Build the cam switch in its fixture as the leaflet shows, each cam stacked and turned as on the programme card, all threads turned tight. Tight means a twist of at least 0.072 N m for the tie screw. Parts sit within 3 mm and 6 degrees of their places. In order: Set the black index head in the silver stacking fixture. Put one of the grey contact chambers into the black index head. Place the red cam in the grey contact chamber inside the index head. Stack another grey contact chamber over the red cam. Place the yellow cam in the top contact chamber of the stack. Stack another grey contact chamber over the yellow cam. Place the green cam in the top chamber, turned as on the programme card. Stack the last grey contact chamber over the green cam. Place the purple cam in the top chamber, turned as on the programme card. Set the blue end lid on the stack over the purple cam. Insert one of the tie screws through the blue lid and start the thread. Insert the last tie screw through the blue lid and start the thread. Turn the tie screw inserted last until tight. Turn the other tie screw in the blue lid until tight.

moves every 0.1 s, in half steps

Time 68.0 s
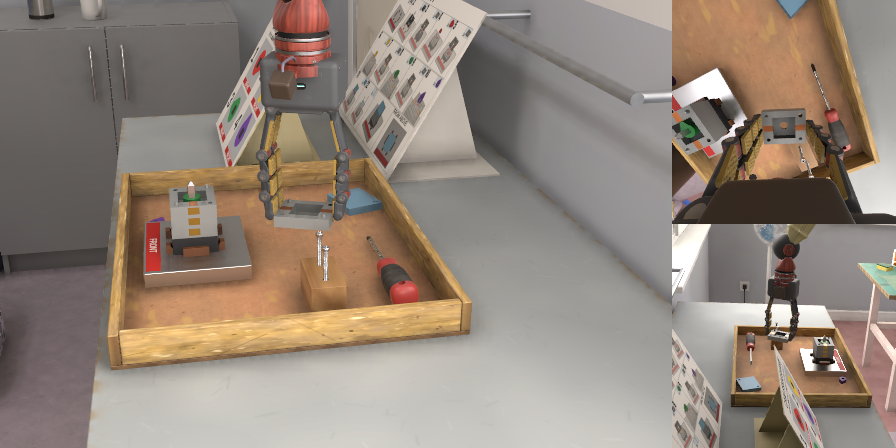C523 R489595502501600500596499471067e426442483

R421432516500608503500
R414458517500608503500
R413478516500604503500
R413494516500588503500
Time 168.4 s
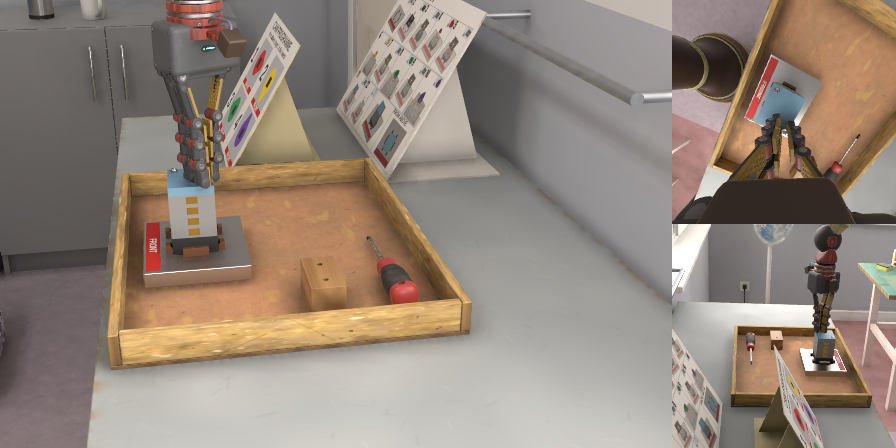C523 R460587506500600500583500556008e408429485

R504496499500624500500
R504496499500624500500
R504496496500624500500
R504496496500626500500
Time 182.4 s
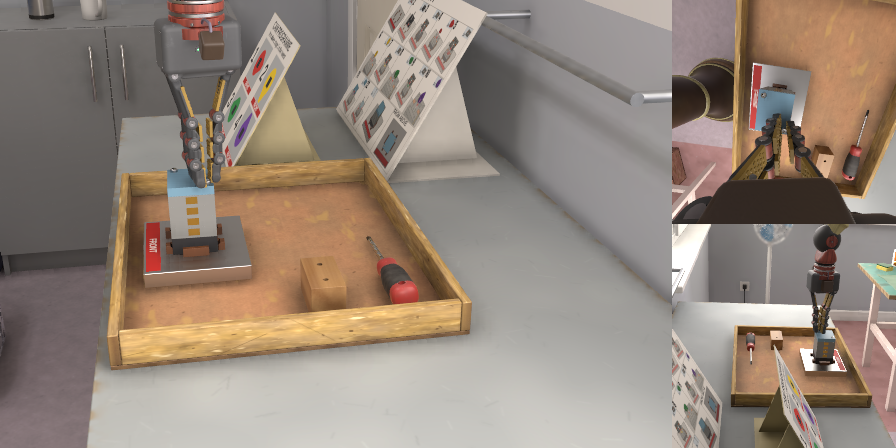C523 R460588506500600500596500527007e408429485

R504496499500624500500
R503496497500624500500
R503496495500624500500
R502496493500626500500
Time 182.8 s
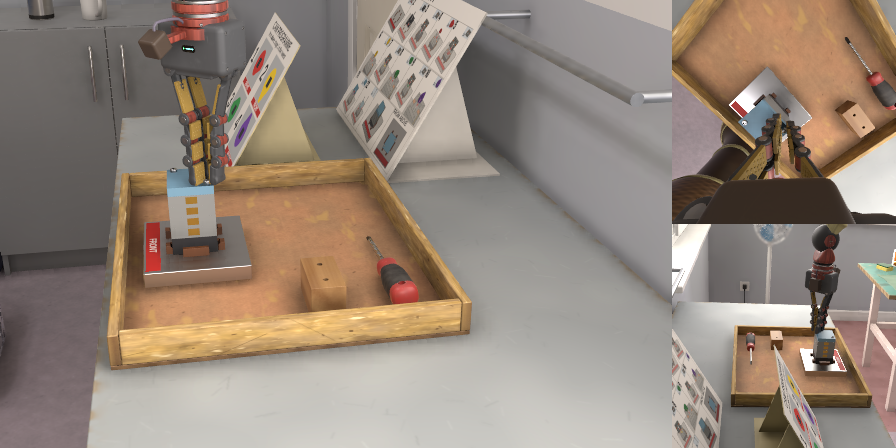C523 R462587506500600501582500443007e409430484

R502496493499626501500
R501498492499624501500
R501498492500624500500
R498498491500624500500
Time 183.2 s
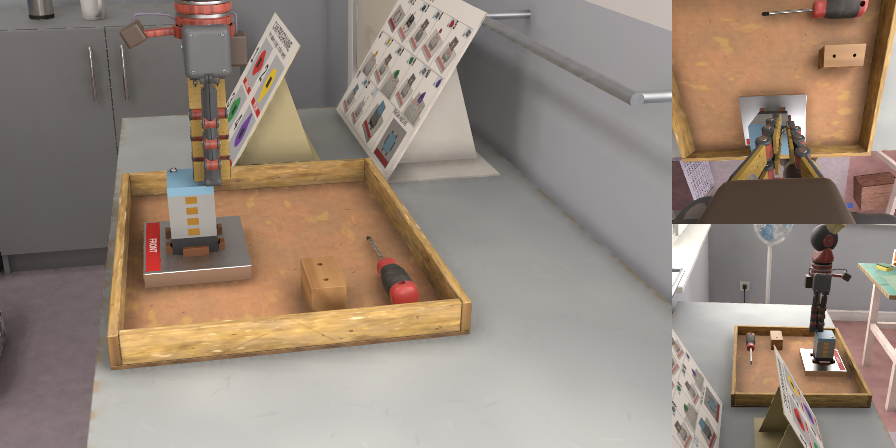C523 R463587505500600500509500400007e410430484

R496498493500624500500
R493498493500624500500
R493498493500626500500
R492498494500626500500
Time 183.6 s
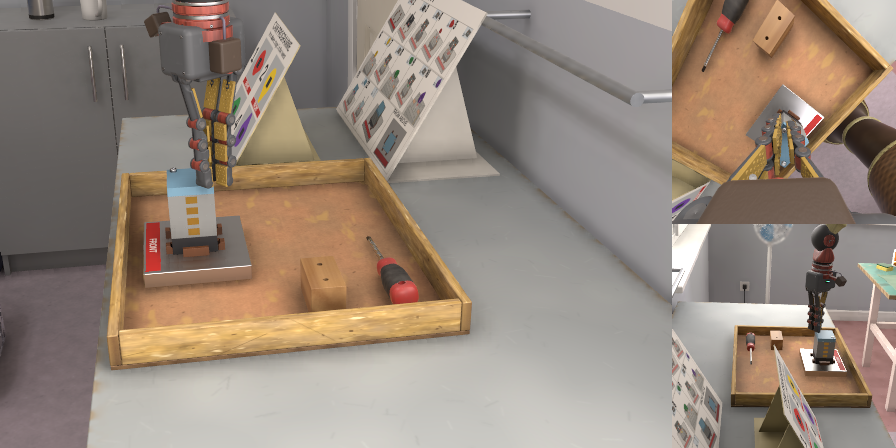C523 R462588504500600500429500430007e409430483

R490496495500624500500
R489496496500624500500
R490496498500624500500
R492498499501624501500
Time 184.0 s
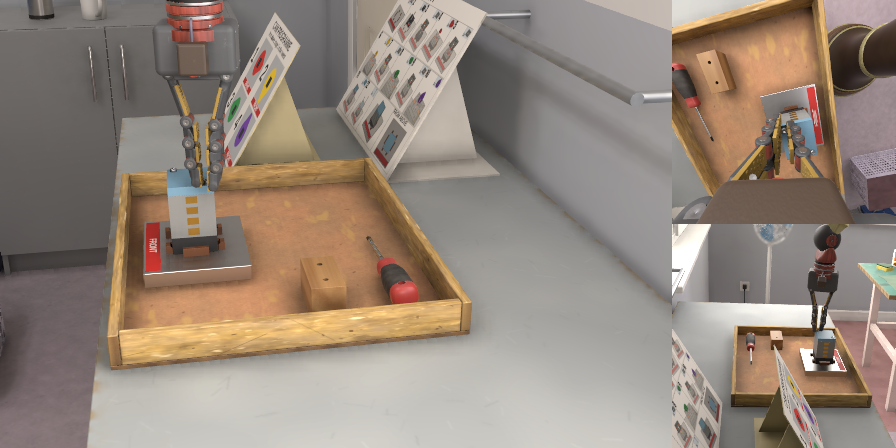C523 R461588503501600500400501510007e409429483

R492498499501624501500
R491496502500626500500
R493496504499616501500
R496496501500576500500
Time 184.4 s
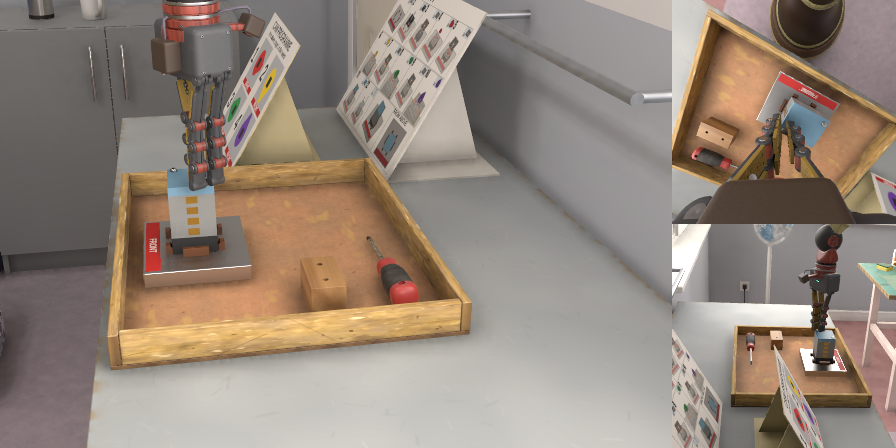C523 R459588504500600500440500580007e408429484

hold
hold
R499496499500500500500
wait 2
R499496499500498500510
R499496499500492500508
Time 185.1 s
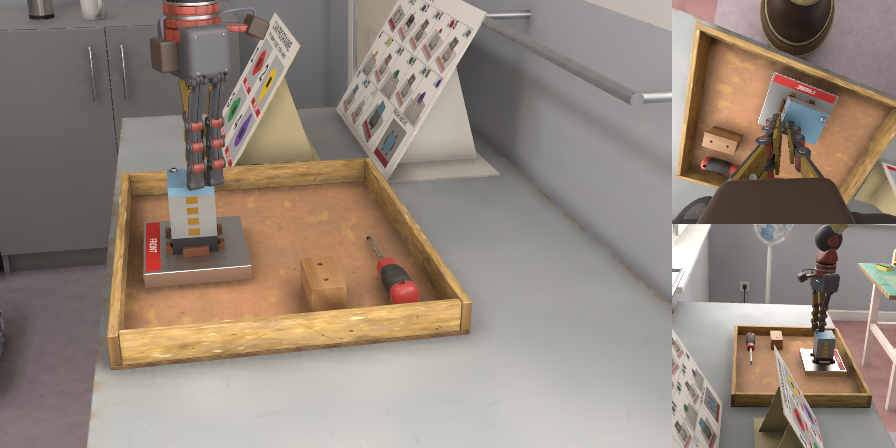C523 R459588504500600500444500583007e408429484

R499496499500478500500
R499494496500460500500
R500494494500428500500
R502494493501398501500
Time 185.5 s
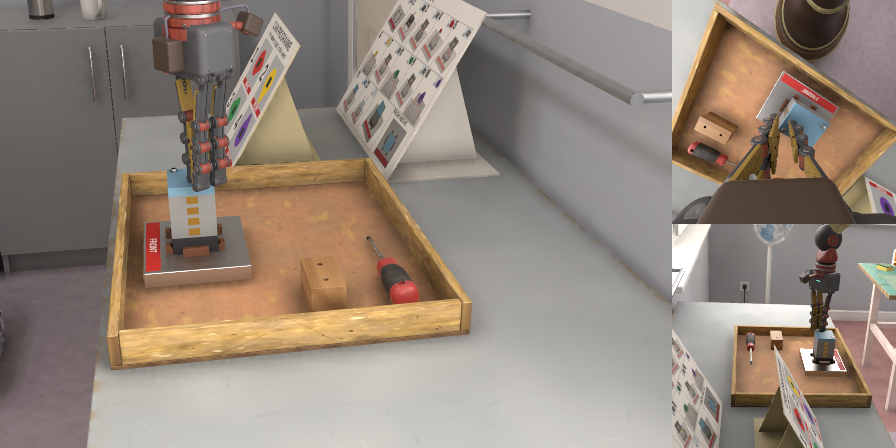C523 R460587504500600500423500564015e408429483

R504494496501380501500
R506496498501376499500
R504496499501374499500
R504496499500376500500
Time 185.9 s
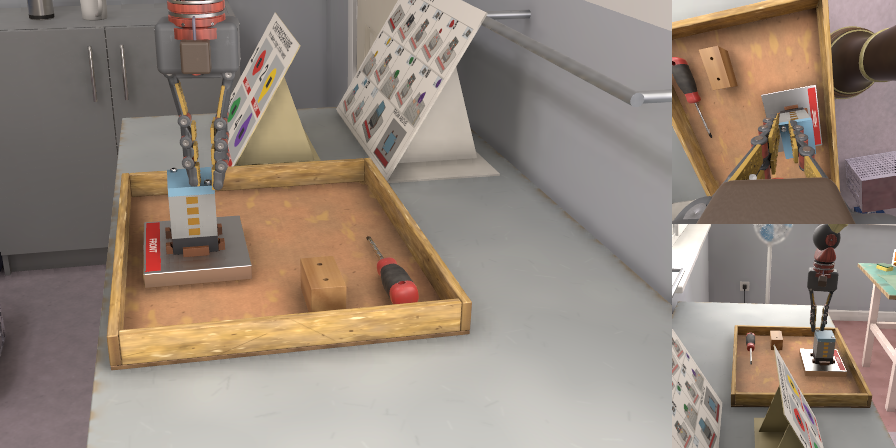C523 R461587503500600500401500484015e409429483

R504496502500376500500
R504498502500376500500
R501498501500376500500
R500496503500376500500
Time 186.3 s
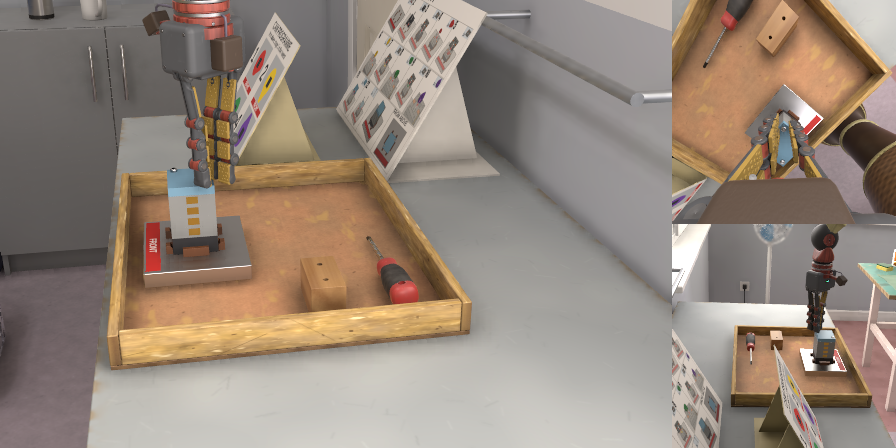C523 R462587504500600500449500414015e409429483

R498496504501376499500
R498496504501376499500
R497496505500376500500
R497496505500374500500
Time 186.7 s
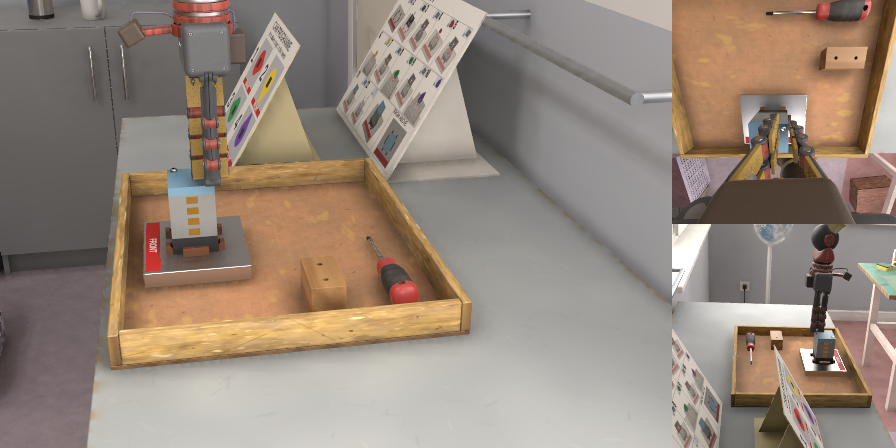C523 R462587505500600500534500406015e409429484

R496496504500376500500
R493498501500376500500
R492496499500376500500
R492496499500374500500
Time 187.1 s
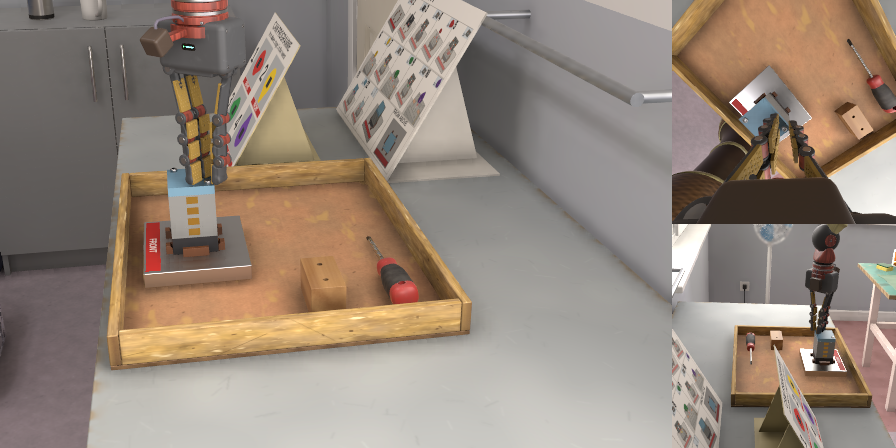C523 R461587506500600500594500466015e409429485

R492496499500376500500
R490498498500376500500
R492498497500376500500
R492496494501376501500
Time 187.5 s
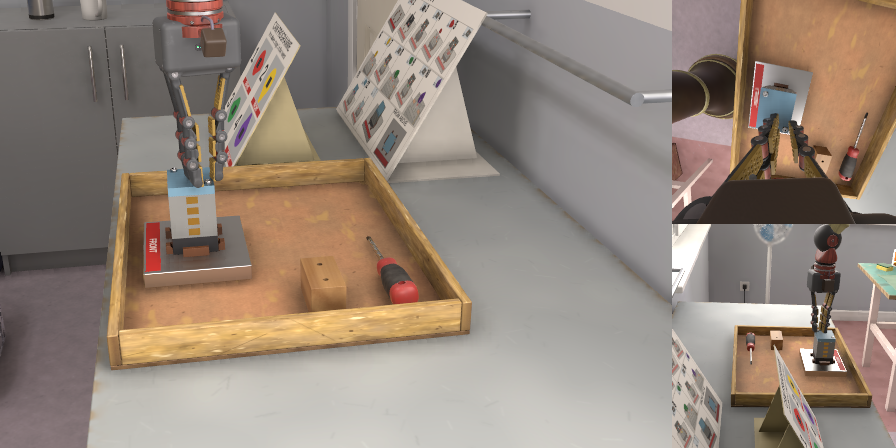C523 R460587506500600500586500551015e408429485

R493496493501376501500
R495496491501376499500
R496498493501376499500
R496498493500384500500
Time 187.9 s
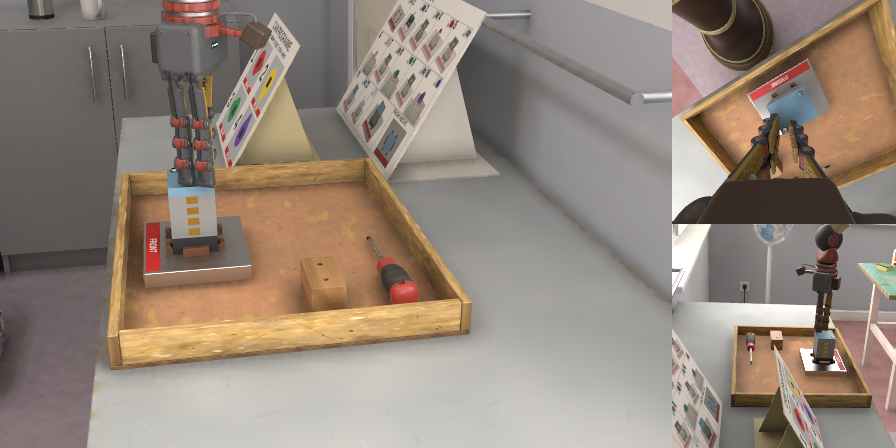C523 R459587505500600500517500599015e408429484

R498500494500424500500
R499502496500468500500
hold
hold
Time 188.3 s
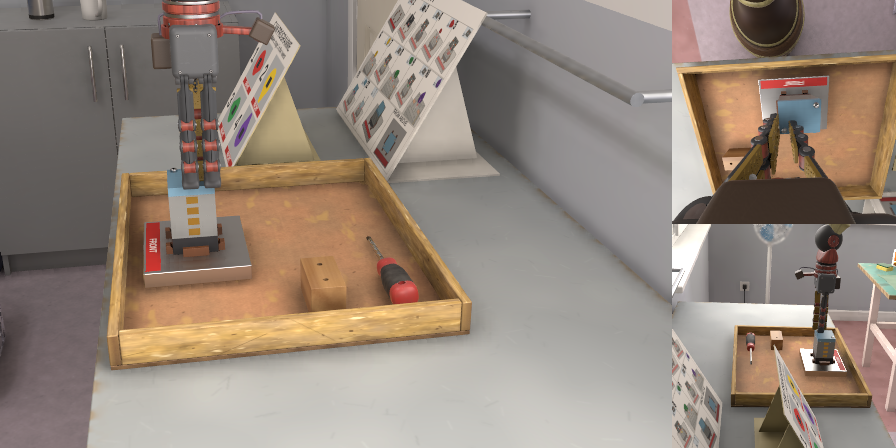C523 R459587505500600500482500598015e408429484

hold
R500498497
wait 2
R499500499500502500485
hold
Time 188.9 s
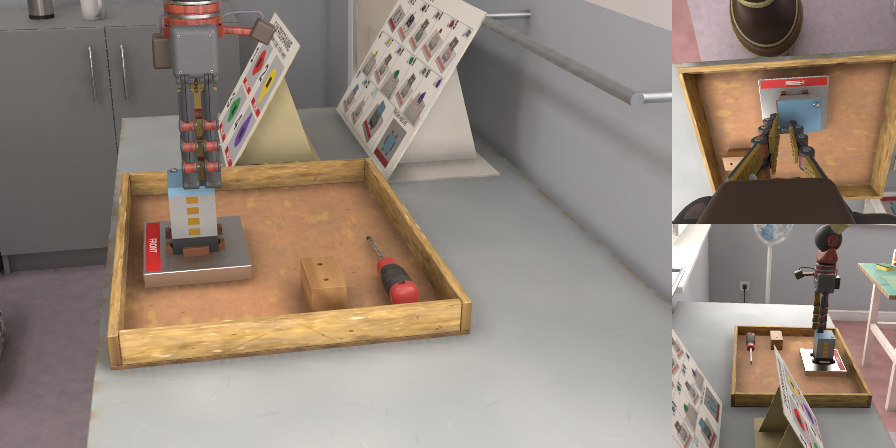C523 R459587505500600500483500598015e408429484

hold
hold
hold
hold
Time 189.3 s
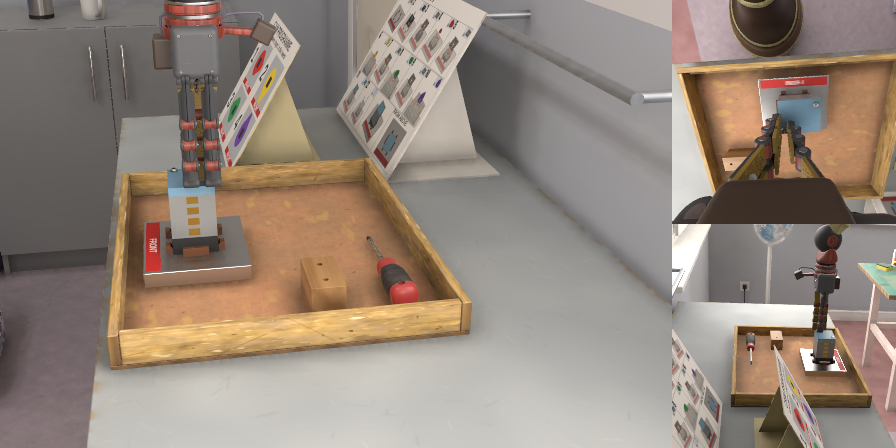C523 R459588505500600500483500598008e408429484

hold
hold
R499498499501526499500
R499498501500570500500
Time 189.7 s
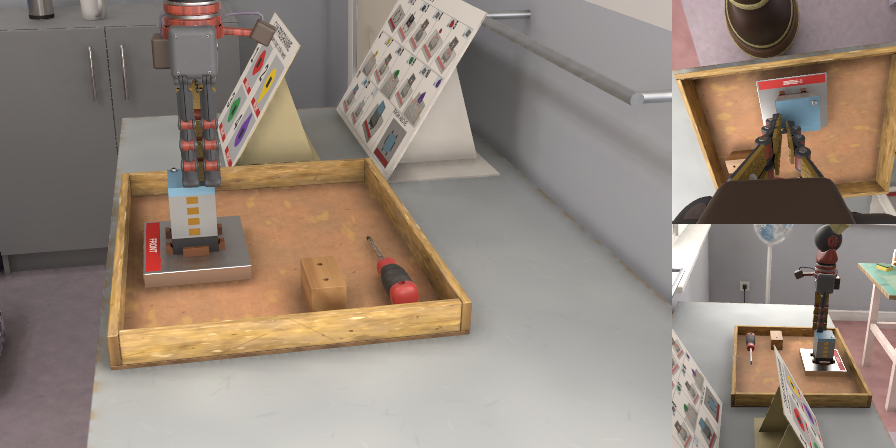C523 R459588505500600500495500600007e408429484

R500498503500604500500
R501498504500618500500
R501498504500620500500
R503498503500620500500
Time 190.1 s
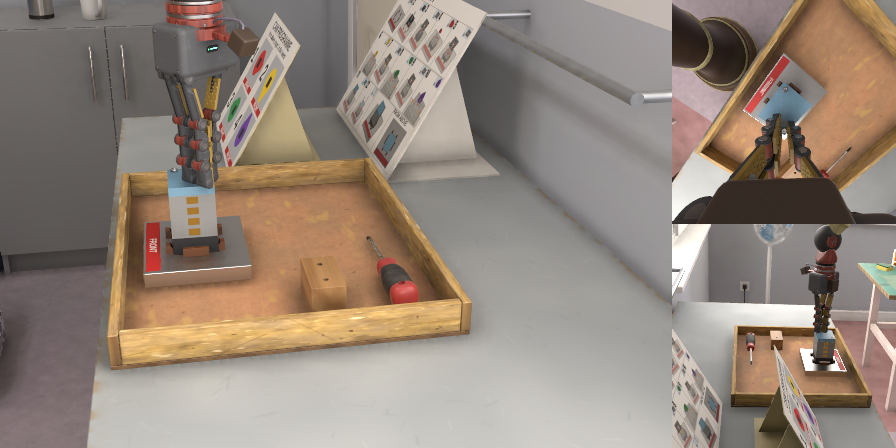C523 R460588506500600500569500572007e409429484

R504498502500620500500
R503498500500620500500
R504498499499620499500
R503498497500620500500
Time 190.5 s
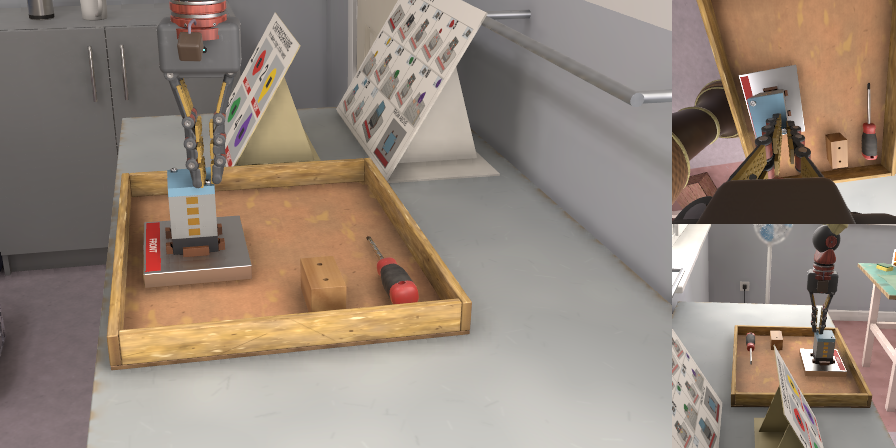C523 R461588507500600500600500496007e409430485

R504498496500620500500
R503498495500620500500
R503498495500620500500
R502498493500620500500
